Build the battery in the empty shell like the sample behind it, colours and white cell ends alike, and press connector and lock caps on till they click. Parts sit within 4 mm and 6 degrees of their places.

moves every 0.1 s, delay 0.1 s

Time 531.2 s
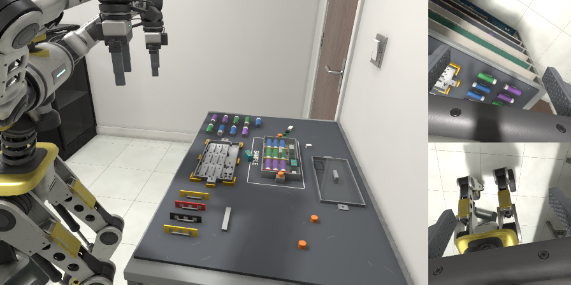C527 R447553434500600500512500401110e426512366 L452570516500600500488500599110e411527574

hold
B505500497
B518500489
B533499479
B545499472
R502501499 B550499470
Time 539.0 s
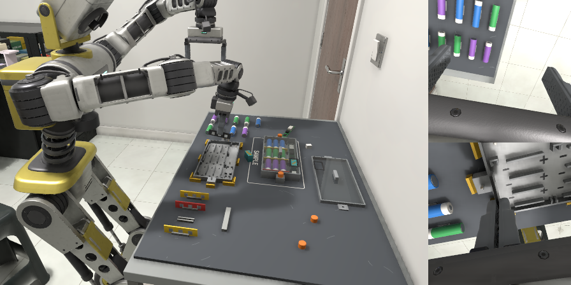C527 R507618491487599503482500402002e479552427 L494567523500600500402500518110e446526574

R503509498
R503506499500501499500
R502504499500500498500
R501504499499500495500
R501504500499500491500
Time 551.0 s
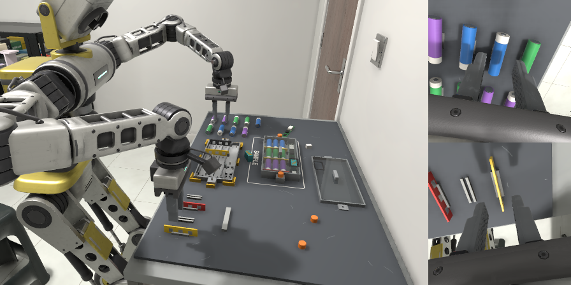C527 R480614383500600500483500402030e426550336 L508615517500600500401500517032e461541569

L501515505500501500500
L501522506
L501522505
L500517502
L500511500
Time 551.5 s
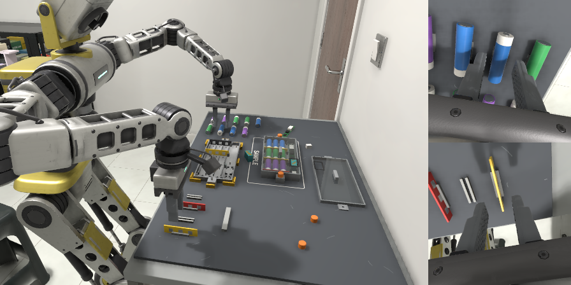C527 R480614383500600500482500402030e426550336 L509625520500600500402500518032e462546569

hold
hold
hold
L500500500500500500481
hold
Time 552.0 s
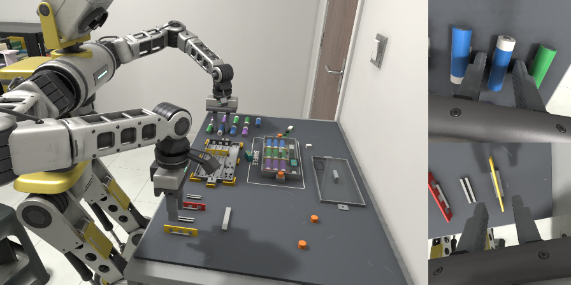C527 R480614383500600500482500402030e426550336 L509627519500600500402500518031e463546569

hold
L500500500
L500496500500500500495
L500490500
L499482497501500500500e499489498
L498473492e500484495
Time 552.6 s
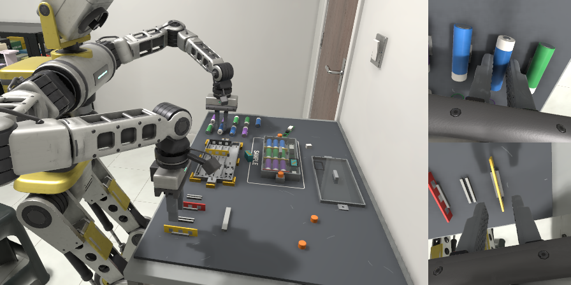C527 R481614383500600500482500402030e426550336 L509624519500600500402500518017e462544569

L495472480503500502500
L492479464506500503500
L490488452508499503500
L488493446508499504500
L487499447508500504500
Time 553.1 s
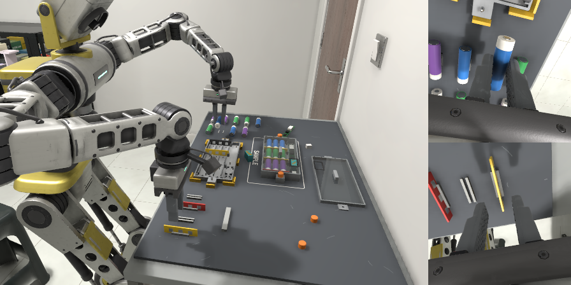C527 R481614383500600500482500402030e426550336 L505613502496599510402494517017e472537552

L489504453507500503500e519496450
L492509466505500502500
L496512483
L498510495500500501500
L500504499
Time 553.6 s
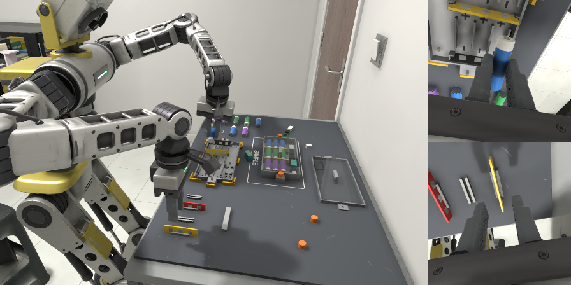C527 R481614383500600500483500402030e426550336 L500616483491598520402488516017e478538535

L500501499500500500500
hold
hold
R502505500 L500504500499500500500
R504511500 L500509499
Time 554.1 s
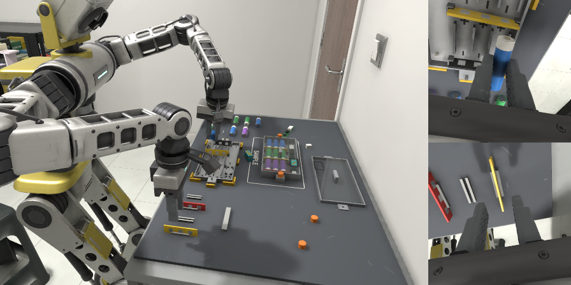C527 R481614383500600500482500402030e427550336 L500617483491598519402488516017e478538535

R505518500 L500511498499499501500
R504522500e505507500 L500509498498499501500
R502520500e504509500 L500508499495500501500
R501514500e501506499 L500508500491500501500
R501506500 L500506500489500501500
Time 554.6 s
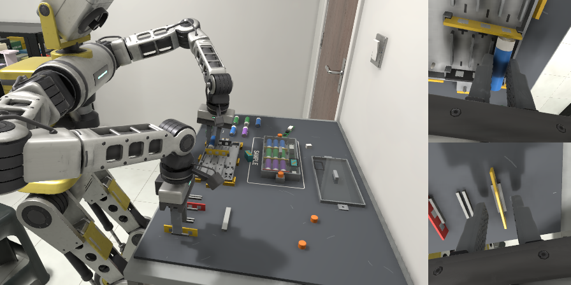C527 R482624383500600500482500402030e430553337 L500622482489599513402487516017e479542538

L500505500489500502500
R500500500
hold
L500500500
hold
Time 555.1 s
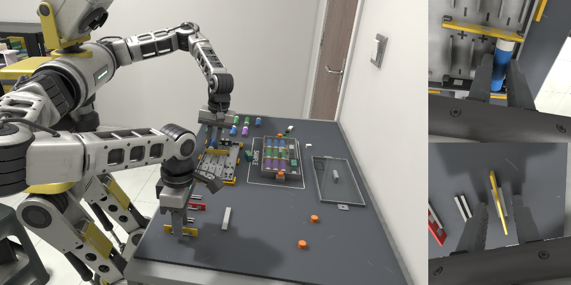C527 R483625383500600500482500402030e430553337 L500624482488599501402487517017e478545543

R500500500500500500470 L500500500500500500510
L500500500500500500505
hold
hold
R500499500 L500499500
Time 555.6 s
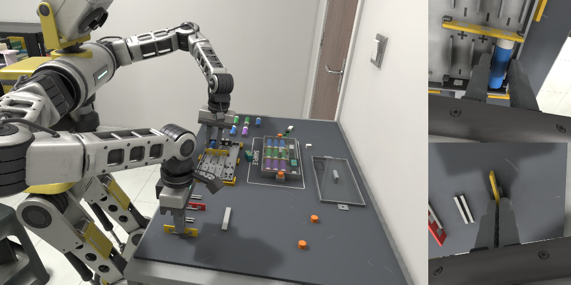C527 R483625383500600500482500402002e430553337 L500624482488599501402488518022e478545543

R500494500 L500494500
R500487501 L501487501
R501478505 L504478505
R503473511500500501500 L508471511500500499500
R506477526500500502500 L515476524499500497500
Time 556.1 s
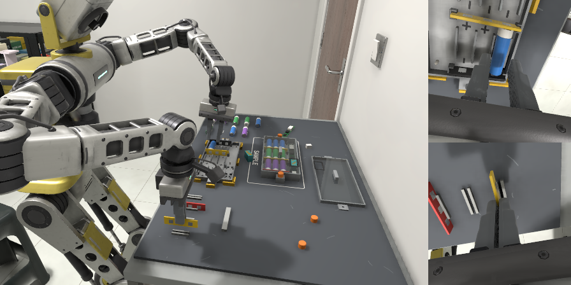C527 R483616385500600500482500402002e431551337 L502615485488599501402488518022e476541545

R510485539500501502500 L522485538499500496510
R513491550501500503500 L527492547500500495500e485497528
R514494555501500503500 L529496550500500494500e485499526
R514496557501500503500 L526502545500500495500e488504521
R514497558501500503500e544488542 L521508537500500496500e492507516
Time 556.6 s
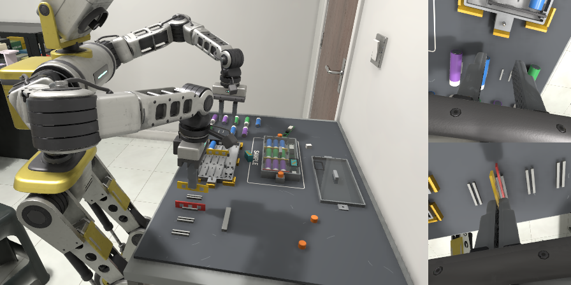C527 R490611412494600500482499402002e455542352 L516611508497600500402498518032e468540559

R514498557501500503500e540491545 L513511522
R514499557501500503500e535495546 L506511510500500498500
R514502557501500503500e532501549 L502508503
R514504556501500502500e527504549
R512508549501500502500e521508544
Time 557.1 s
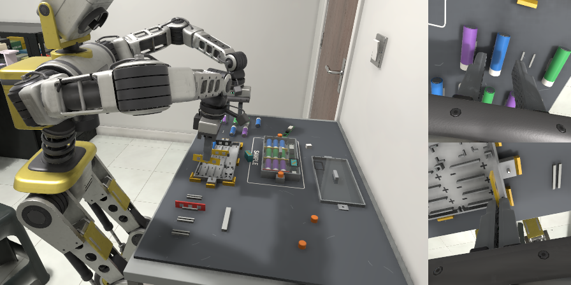C527 R498611444488599501482499402002e474541379 L520615515500600500402500518032e467543562

R509510539e515509536
R506512524501500501500e508507522
R503511511e504507510
R502507502e501504502
hold
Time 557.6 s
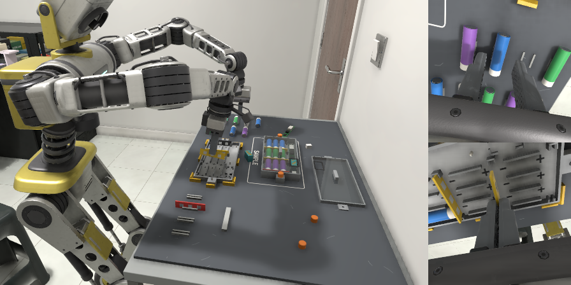C527 R501616456486599502482500402002e479545391 L520615515500600500402500518032e467543562

R500500500
hold
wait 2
R500505499 L500505502
R501510499 L500511505
R502511499500500499500 L501519506500500501500
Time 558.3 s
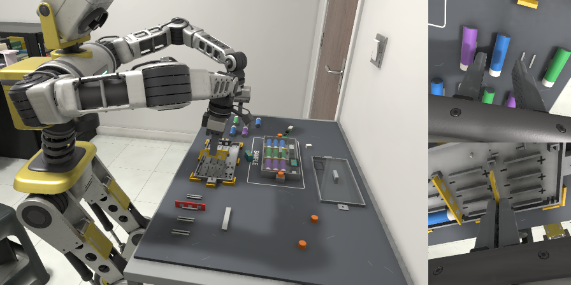C527 R500618455486599502482500402002e479546391 L520617515501600500402501518032e467544562

R502508500 L501523506
R502506500 L500520503
R502504499500500498500 L499514501
R501504499499500494500 L500507500
R501504500499500491500
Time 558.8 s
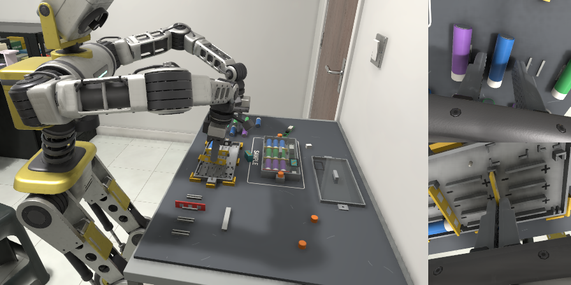C527 R501622455489599502482500402002e479546391 L520626517500600500402500518032e468548562

R500505500499500492500
R499505500499500494500
hold
R500500500500500499500
R500500500
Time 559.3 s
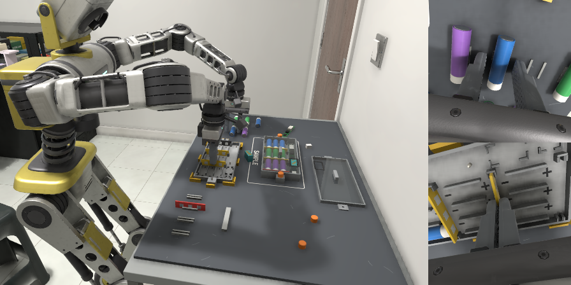C527 R501624455500600500482501402002e479545391 L520626517500600500402500518032e468548562

hold
R500500500500500500513 L500500500500500500482
hold
hold
L500500500500500500495
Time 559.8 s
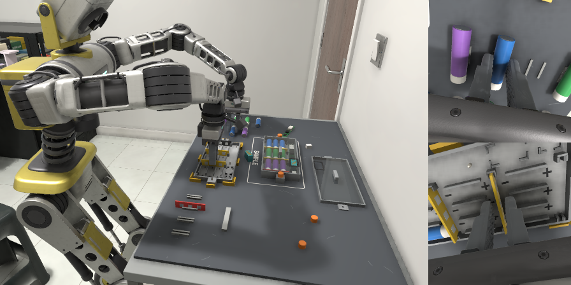C527 R501624455500600501482501402015e479545391 L520626517500600500402500518017e468548562

R500499500 L500499500
R500494500 L500494500
R499487499 L500487500
R498477494 L500478498500497500500
R496471486 L499474497501492499500
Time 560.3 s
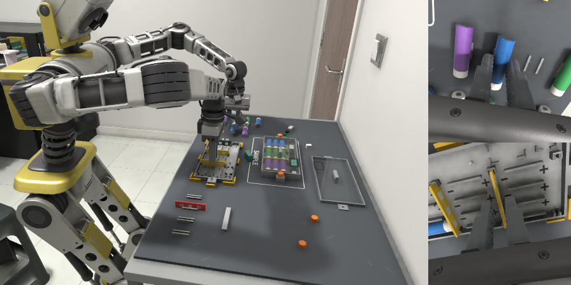C527 R501618454500600501482501402015e478542389 L520621517500600500401500516017e468546563

R490476471 L498479493502483498500e498484497
R486484457499500500515 L496487490502473498500e501486494
R483490447 L495493486503464498500e504489490
R482494443 L495497484503457497500e506489486
R481497442 L494497483504453497500
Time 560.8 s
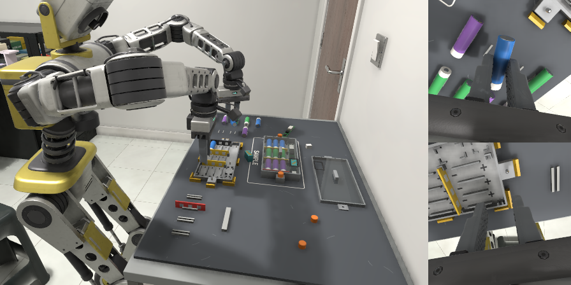C527 R493609431501600500482500402030e466537366 L518614511503600505408505461017e469539558

R481499442e459505452 L493497483505452498500
R484504449e461508460 L493497483505452499500
R486509458e466512469 L492498482505452500500
R491512473 L492498482505452501500
R496511487 L492498482505452501500
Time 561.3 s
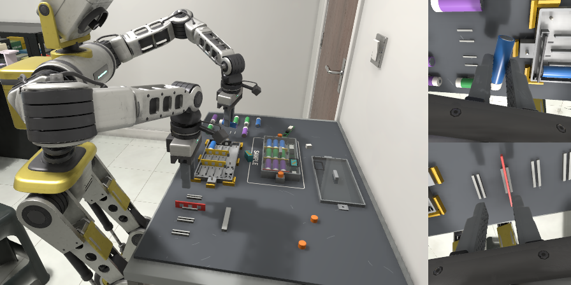C527 R485612406501600500482500402030e447542346 L513613501494599515474513404017e474534546

R499507496 L491499482505452502500
L491500481504451504500
L491499480503451504500
L491499480502452504500e503499489
L492500479501453505500e501498492
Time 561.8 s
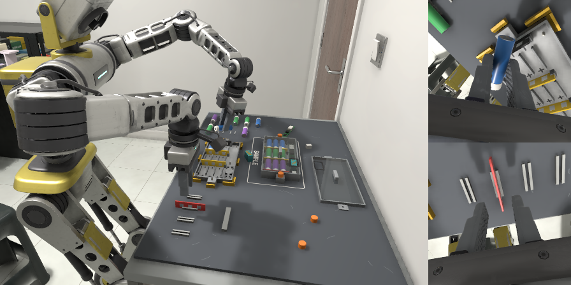C527 R485614405500600500482500402030e446543346 L509612491476597508559521422017e477534537

L492501479501454505500
L494504482500460504500
L495508486500468503500
L497511491500480503500
L499511495499490501500
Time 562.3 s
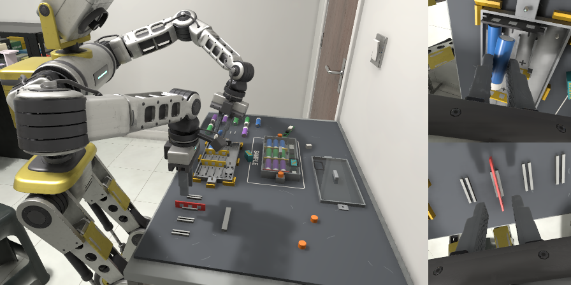C527 R485614405500600500482500402030e446543346 L505615482469595490593527475017e477535536

L500507498499496500500
hold
hold
hold
R502506500 L501503501
R504512500 L501508502501500500500
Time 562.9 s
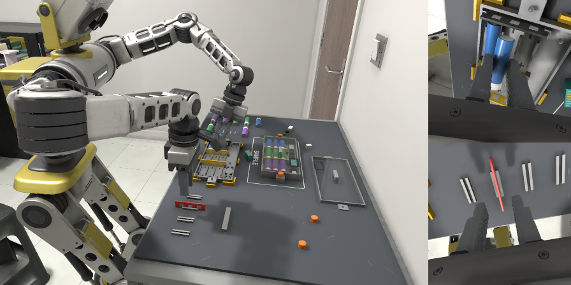C527 R485614405500600500482500402030e447544346 L505617481470595488594527478017e477537537

R505519500501499501500 L501510503
R504523500 L501509503501500500500e502508502
R502520499500500500500 L501508502505500499500e503508498
R501513500 L500508500509500498500
R500507500 L499506499511500498500
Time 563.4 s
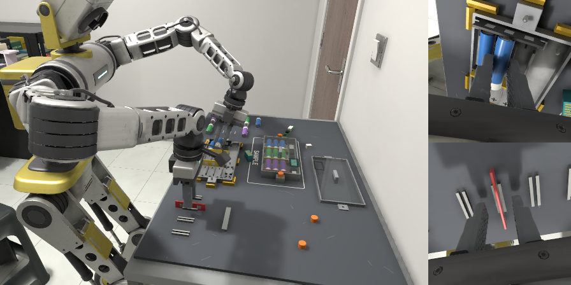C527 R487624405500600500483500402030e450547347 L506622483471595493594528480017e479540534

L500503499510500498500e503500485
L500501500506500498500
L500501500
hold
hold
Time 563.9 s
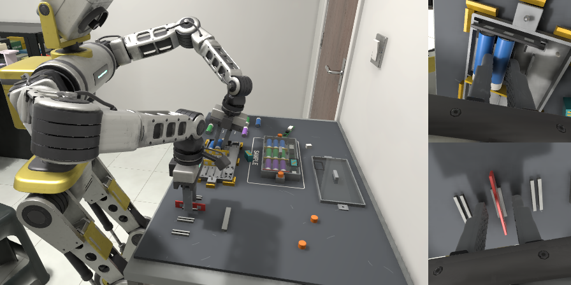C527 R487625405500600500483500402030e450547347 L506624482473596505595527483017e480540530

hold
hold
hold
R500500500500500500470 L500500500500500501510
L500500500500500500505
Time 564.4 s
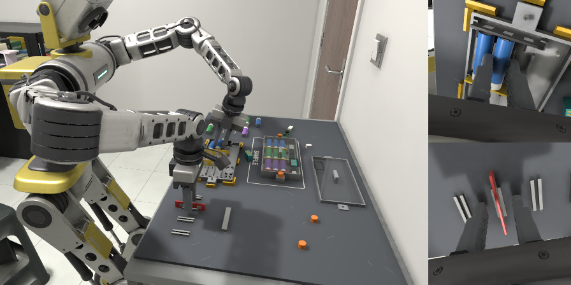C527 R487625405500600500483500402030e450547347 L506624482473596505595527483022e480540530

L500500500500500500500
hold
R500499500 L500499500
R500494500 L501493500
R501487501 L502486500
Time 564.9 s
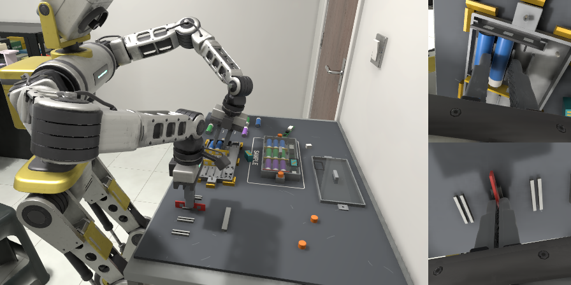C527 R487625405500600500483500402002e449547347 L506623482473596505594528483022e480539530

R502478504 L507477505500500499500
R504472511500500501500 L513472513500500498500
R508477525500500503500e520484520 L521477527499500496500
R513485538501500505500 L528486540499500495510
R516491548501500506500 L534492549499500494500
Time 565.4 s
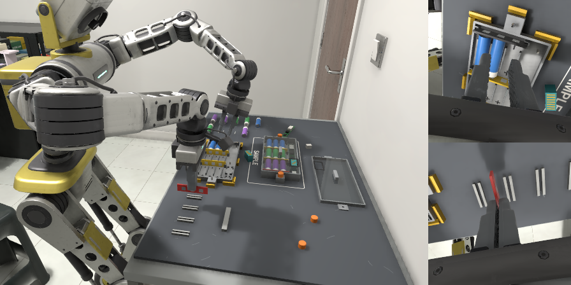C527 R489613413497600500482500402002e457541355 L513611491477597504596523482027e477534537

R517496552501500506500 L536495551499500493500e495511527
R515503547501500505500 L535497552499500493500
R512509538501500504500 L535499554499500493500
R507512523 L536500553499500492500
R503511509501500501500 L536502551500500492500
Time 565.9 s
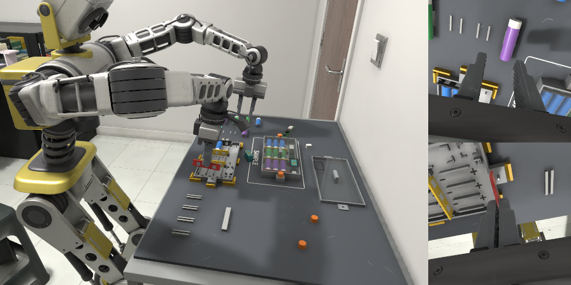C527 R497614437487599502483499402002e472542375 L533609519490599501598510482032e474540549

R501507502 L532507546500500493500
L526510538500501494500
L517512524
L509512510500500498500
L504508502
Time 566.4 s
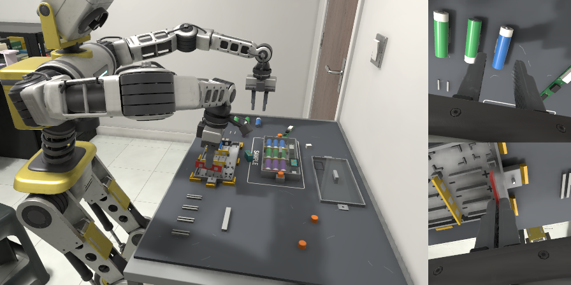C527 R497616438486599502483500402002e473543375 L546614540499600501598501482032e476548548

hold
hold
hold
hold
R500505500e500499500 L499505498
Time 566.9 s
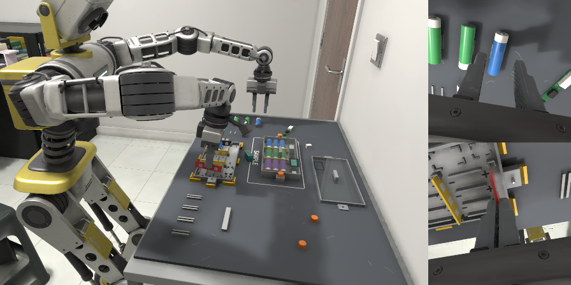C527 R498616438486599502483500402002e473543375 L547615540500600501598500482032e476549548

R500510500500501500500e501501501 L498511496
R501511500 L498519495499500500500
R502509500 L499523495
R503506500500500499500 L499520497
R503504499500500498500 L500513499
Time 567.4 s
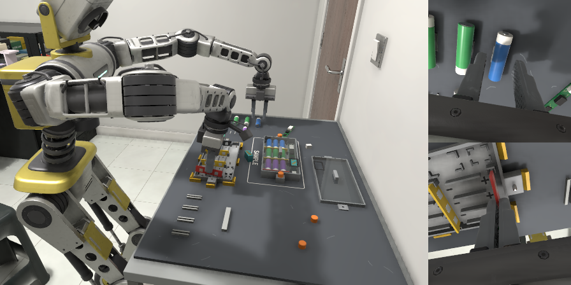C527 R498621438486599502482500402002e474545376 L546624538500600500598500482032e477553548

R501504499499500494500 L500507500
R501505499499500491500
R501505500499500491500
R500505500499500493500
R500503500499500496500
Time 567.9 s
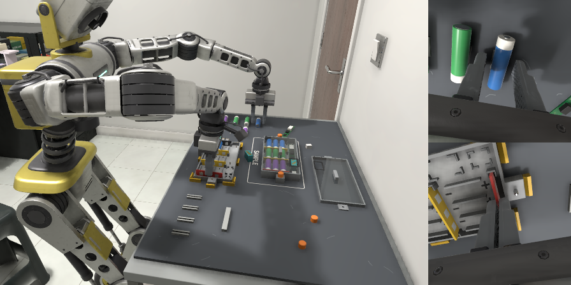C527 R498623438498600501482501402002e473544375 L546626538500600500598500482032e477554548

hold
hold
R500500500500500500513 L500500500500500500482
hold
hold
